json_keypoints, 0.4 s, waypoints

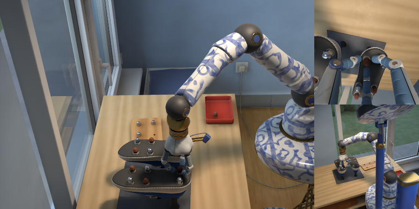R 512 255 179, 0 1 -100, 34 94 1, 29, tips 0 -23 147, 19 11 146, -19 11 146. Base. Camera 473 1354 1278, 7 -80 -60, -100 -5 -6
{"arm": {"points": [511.5, 253.6, 299.0, 503.7, 231.6, 178.8, 520.3, 277.9, 179.3], "thumb": [0.0, -22.8, 146.6], "index": [19.4, 11.4, 146.5], "middle": [-19.4, 11.4, 146.4]}, "base": [0.0, 0.0, 0.000]}

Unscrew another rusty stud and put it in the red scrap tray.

{"arm": {"points": [511.9, 254.0, 294.7, 491.8, 247.5, 174.6, 532.0, 261.9, 174.7], "thumb": [0.0, -18.8, 146.7], "index": [15.7, 8.8, 146.8], "middle": [-15.7, 9.3, 146.7]}, "base": [0.1, -0.1, 0.000]}
